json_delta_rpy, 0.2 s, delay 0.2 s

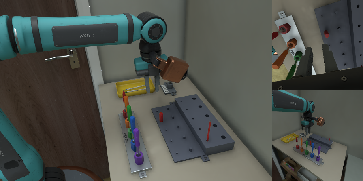R 524 70 159, 0 0 -100, 100 -6 0, 21. Camera 363 -569 597, 13 82 -56, 97 -21 -8

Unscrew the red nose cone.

{"arm": {"position": {"x": -30.6, "y": 13.4, "z": -8.7}, "rotation": {"roll": -0.1, "pitch": -0.1, "yaw": -3.2}}}
